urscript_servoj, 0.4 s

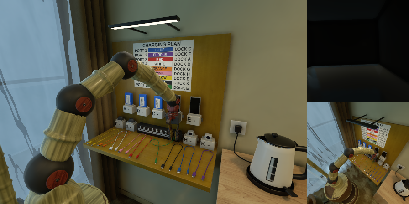R joints 16 27 23 76 3 44 -17, 719 -181 52, 17 -1 -98, -2 -100 0, 24. Torso joints 98. Base. Camera -181 -457 552, 87 42 -26, 43 -90 0
servoj([0.2737, 0.4753, 0.4062, 1.3184, 0.0589, 0.7665, -0.2936])
rq_move(209)
set_torso([0.098])
set_base([0.000, 0.000, 0.0000])

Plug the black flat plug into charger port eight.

servoj([0.2799, 0.4020, 0.3995, 1.3633, 0.0585, 0.8010, -0.2976])
set_base([0.000, 0.000, 0.0001])
